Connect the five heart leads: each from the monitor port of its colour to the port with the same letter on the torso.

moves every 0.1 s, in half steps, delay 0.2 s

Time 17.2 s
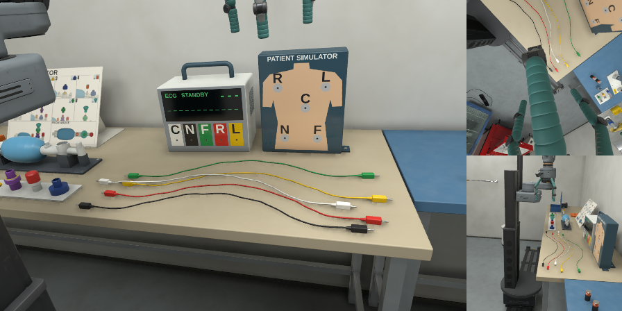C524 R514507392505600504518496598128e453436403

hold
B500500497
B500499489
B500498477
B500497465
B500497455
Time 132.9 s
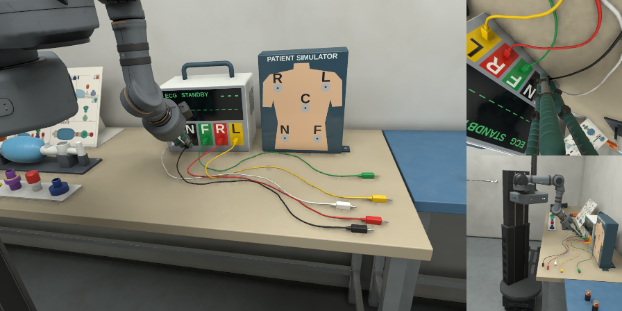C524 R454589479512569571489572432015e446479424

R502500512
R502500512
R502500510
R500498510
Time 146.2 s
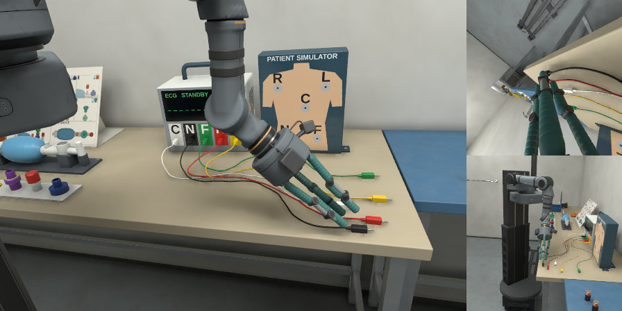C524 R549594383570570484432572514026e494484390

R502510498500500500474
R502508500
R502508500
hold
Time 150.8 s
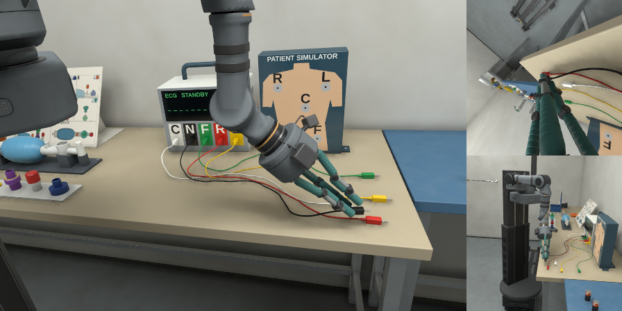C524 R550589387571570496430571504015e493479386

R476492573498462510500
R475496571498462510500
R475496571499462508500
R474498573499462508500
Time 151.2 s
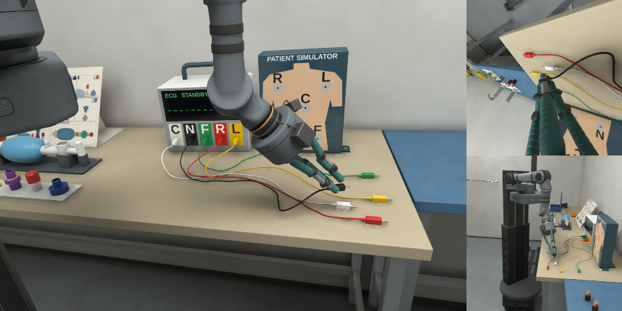C524 R545585402565574515428567482015e492472386

R474496575499462506500
R476496573500462502500
R474496573502462500500
R474496573502462498500
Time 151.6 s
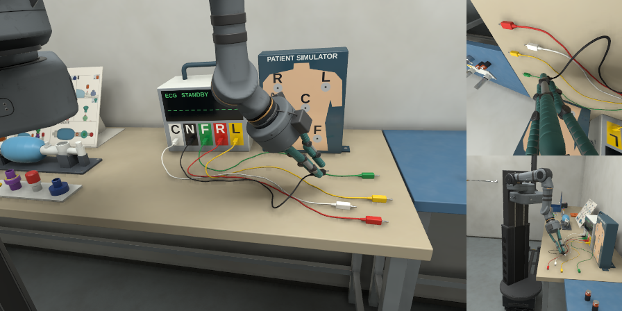C524 R539584418555577531433563462015e491469388

R474496573505462497500
R474496573505462497500
R475496571507462495500
R477496571507462495500
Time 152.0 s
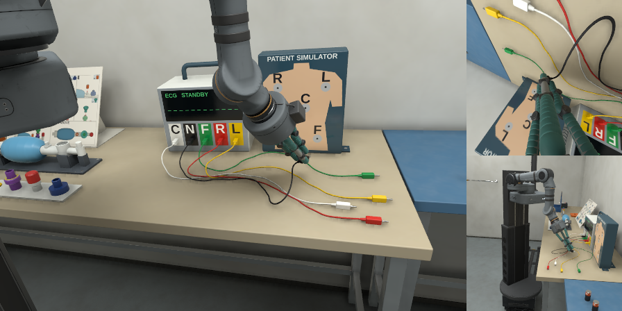C524 R533583434546576546447565445015e492469391

R479498572509462495500
R482502574509462497500
R487510573506462499500
R493516570504464499500
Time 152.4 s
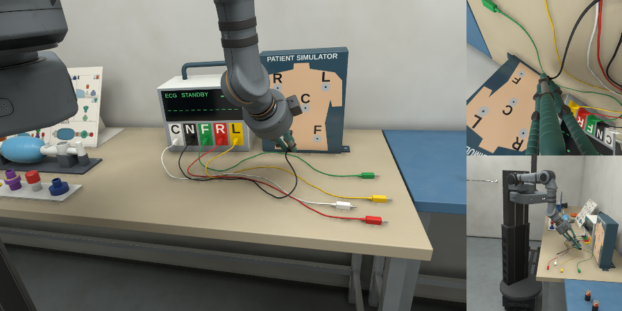C524 R528583449533572561467570437015e494472393

R499520559504472499500
R503518543502482500500
R503510521500492500500
R501502506
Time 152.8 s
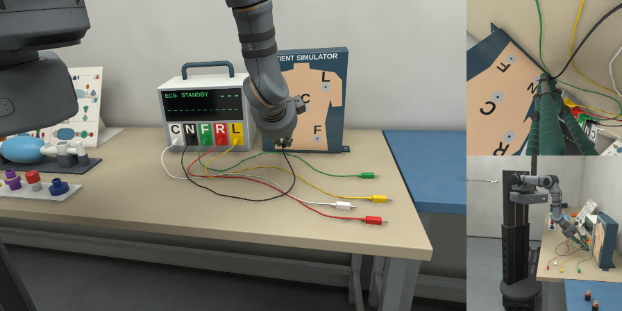C524 R527587464517569570483572433015e501480398

R498500500
hold
hold
hold
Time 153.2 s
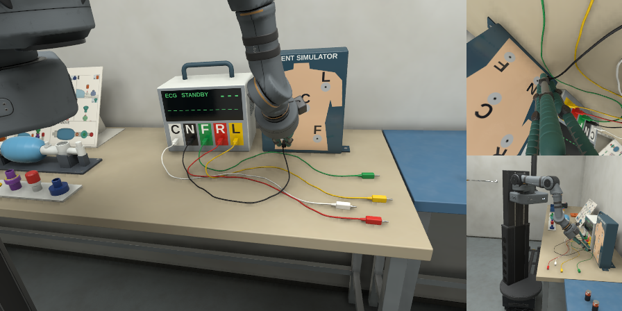C524 R527587465517570570484572432015e501480399

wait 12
R500500502
R499500506500498500500
R496502510
R498502512500498500500
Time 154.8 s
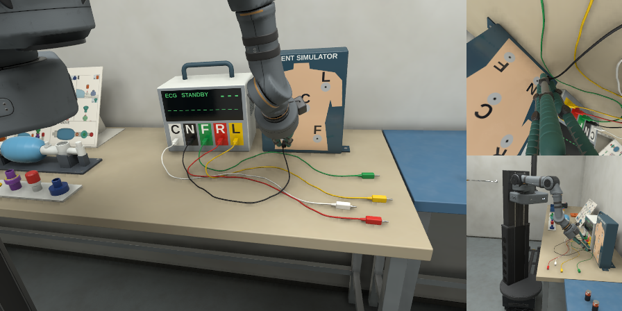C524 R527587465517570570484572432015e501480399

R502500512
R504498511
R502498510
R502500510
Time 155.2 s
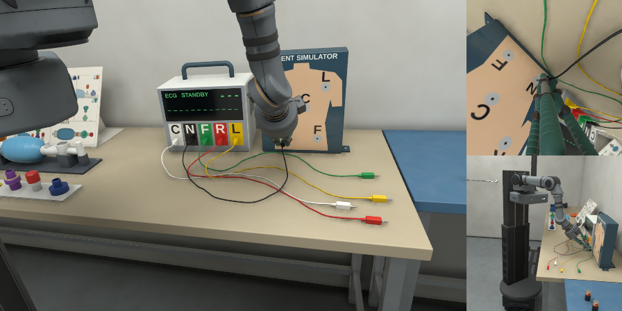C524 R527588468515570570485572432015e501481401

R502500510
R502500510
R502498512
R502498514
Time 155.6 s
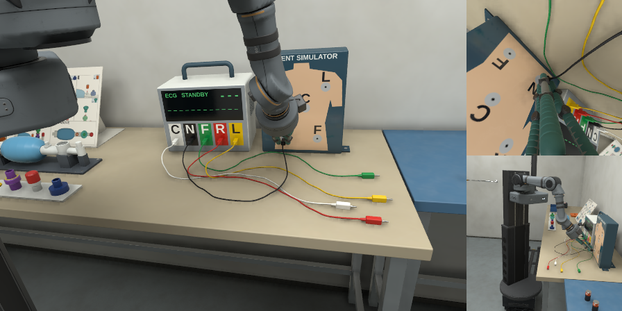C524 R528588470516570570485572432015e501481402

R501498516502498498500
R501496516
R501496518504498499500
R500496524505498497500
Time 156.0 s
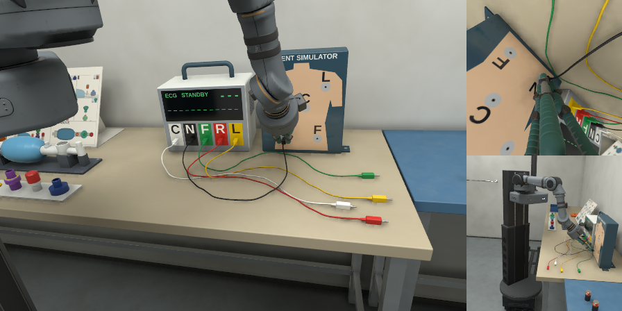C524 R528588471516570570485572432015e501481403

R500494526
R500494524
R500494528506496499500
R501492533507496497500
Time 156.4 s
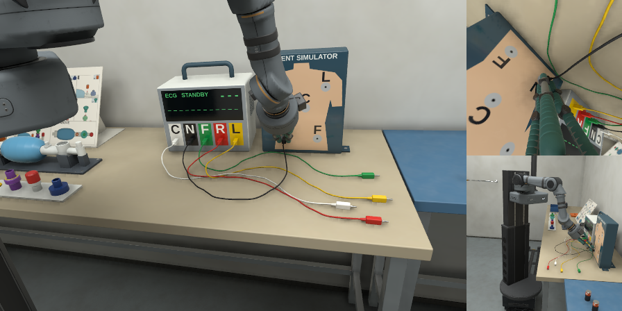C524 R528588473516570570485572432015e500482404

R502492539
R501492543
R499502504500500500500
hold
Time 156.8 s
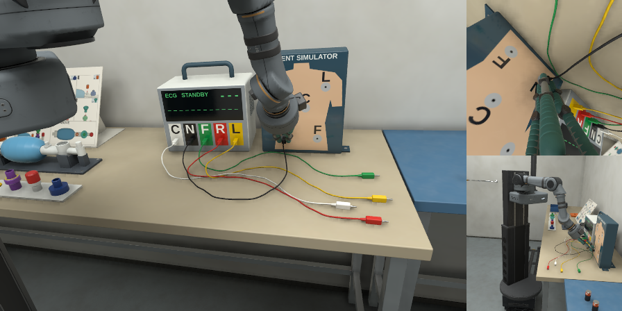C524 R528588473516570570485571432015e501482405

hold
R498502502
hold
hold
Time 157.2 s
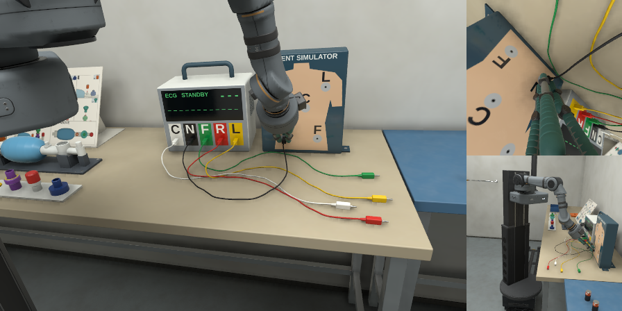C524 R528588473516570569485571432015e501481405

R498502498
R497502495
hold
hold
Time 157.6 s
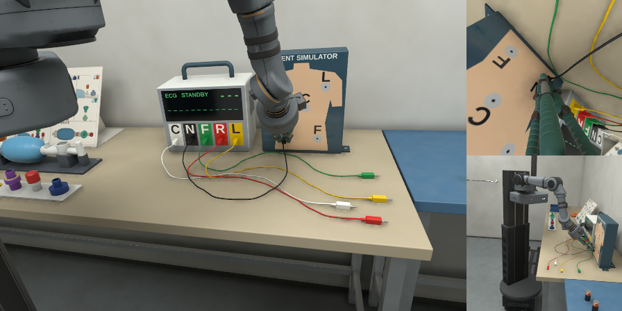C524 R528588473516570570485572432015e501481405

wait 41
R500500500500500500500
hold
hold
hold
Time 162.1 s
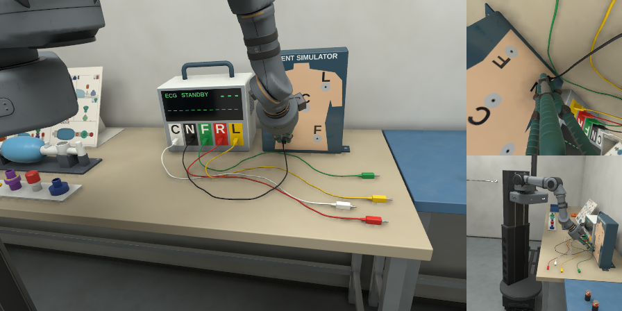C524 R528588473516569570485572432015e501482404

R500500500500500500511
hold
hold
hold
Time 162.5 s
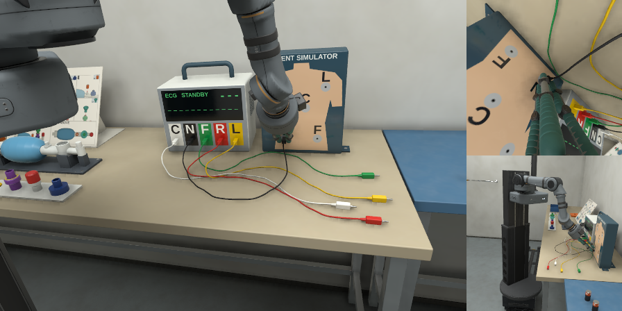C524 R528588473516570570485572432022e501482404

R500496498
R500480484498506502500
R503466468498514502500
R510466463498524502500
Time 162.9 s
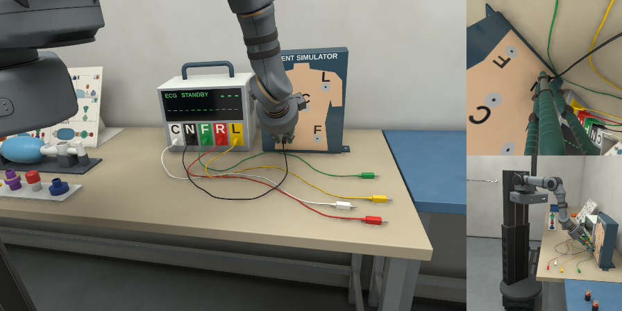C524 R528587472516570570485572432026e501481404

R518478462496530501500
R526490466494534501500
R529498468493536503500
R531502468493536505500
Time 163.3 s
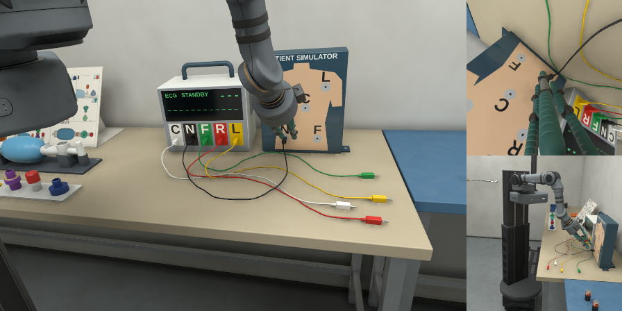C524 R531581465528572564472570434026e497473401

R534504467493536505500
R533508469493536505500
R533508471493536505500
R533510471495536503500
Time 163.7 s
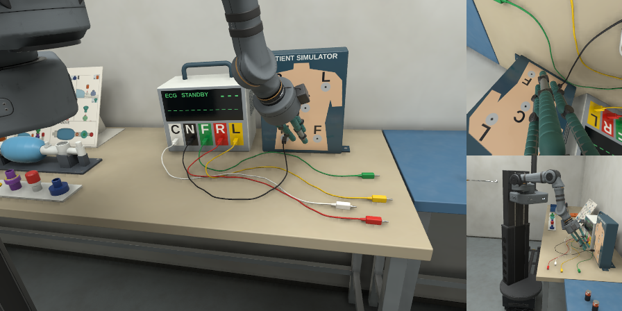C524 R538581457541576551452565441026e494470402

R533510469498536502500
R533510469498536500500
R535508469498536498500
R535508471501536496500
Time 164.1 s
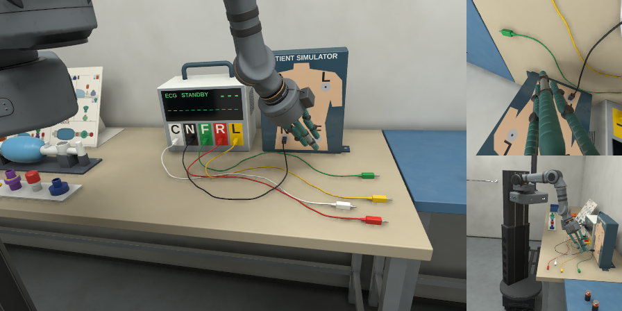C524 R545583451551578537436562455026e494470406

R533510469503538494500
R533508469502538490500
R535508471502536490500
R535510473502536490500
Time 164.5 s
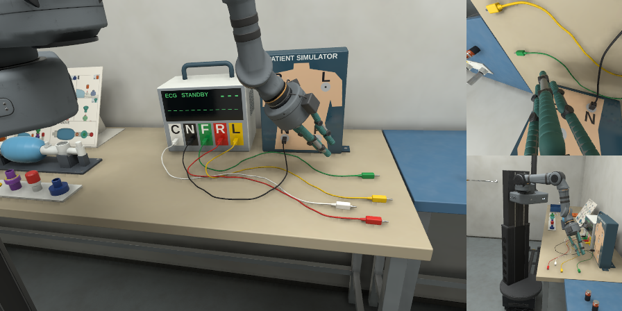C524 R553585444561576522428565474026e495473410

R535512473502536490500
R533514473499536492500
R532514475499534494500
R527516484499528496500
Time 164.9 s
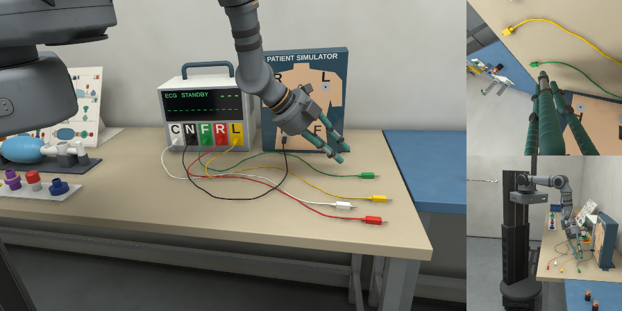C524 R560588438569572506428569494026e496478416

R520516491499522496500
R513510496498512498500
R507504497500506498500
hold
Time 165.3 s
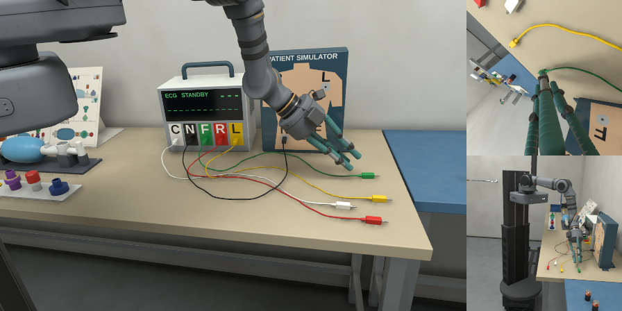C524 R566591435571570491430571507026e498485423

hold
hold
hold
R526510500
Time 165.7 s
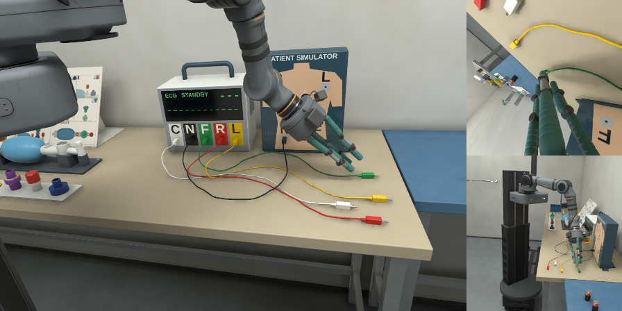C524 R566591434571570491431572508026e498485423

R549522498
R543528497
R520524499
R508516501
